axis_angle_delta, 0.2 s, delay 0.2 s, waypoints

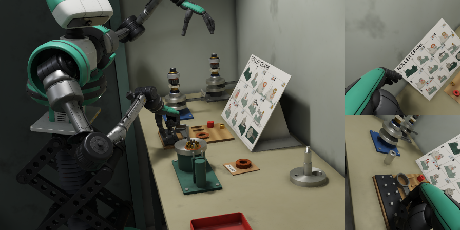R 351 25 47, 1 3 -100, 55 83 3, 5, tips 15 32 124, 16 62 126, 7 44 74, -10 40 66, -21 39 59. L 480 294 384, 0 -1 -100, -100 1 0, 96, tips 15 12 123, 21 -106 124, 4 -106 125, -13 -107 122, -28 -104 102. Base. Camera 581 -1564 660, -12 94 -32, 99 10 -8

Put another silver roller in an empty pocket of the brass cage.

right position: -0.1 0.1 -0.4; rotation: 0.39 -0.67 0.64 0.1; gripper: 0.5; thumb: 0.0 0.0 0.0; index: 0.0 -0.1 0.0; middle: 0.0 0.0 0.0; ring: 0.0 0.0 0.0; little: 0.0 0.0 0.0
left position: 0.0 0.0 0.0; rotation: 0.54 0.35 0.76 0.9
base: 0.0 0.0 0.0
